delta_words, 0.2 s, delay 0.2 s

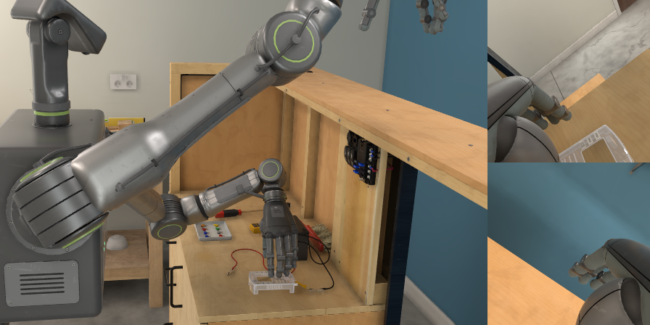R 302 30 1209, 0 100 0, 98 0 19, 114, tips 18 -13 147, 25 124 148, 5 125 149, -15 125 145, -33 123 122. L 95 681 1527, 0 100 0, -13 0 99, 103, tips 18 5 148, 25 -114 151, 5 -119 149, -15 -119 144, -33 -120 124. Camera 759, 1 25 97, 100 -3 0

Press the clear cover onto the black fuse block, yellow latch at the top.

R right 0 L right 7 down 37 away 9 tipaway 0 close 5t500497500i500499498m500506500r500506500l500505502
